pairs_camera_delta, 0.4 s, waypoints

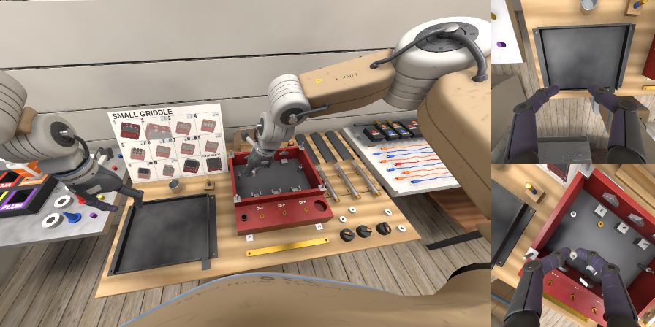R 27 28 575, -17 47 87, 75 -51 43, 5, tips 0 -11 145, 0 11 146. L -315 112 429, 0 64 77, 99 -12 10, 44, tips 0 31 146, 0 -30 147. Base. Camera 1456, 0 -64 -77

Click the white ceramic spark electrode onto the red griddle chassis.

R: position x=+20 y=-49 z=+66 rotation rx=+0.3 ry=+10.5 rz=+12.6 grip=-5 thumb thumb_x=+0 thumb_y=+20 thumb_z=-10 index index_x=+0 index_y=-30 index_z=-17 | L: position x=+0 y=+0 z=+0 rotation rx=+0.0 ry=+0.0 rz=+0.0 thumb thumb_x=+0 thumb_y=+0 thumb_z=+1 index index_x=+0 index_y=-1 index_z=+0 | base forward=+0 left=+0 turn_left=+0.0
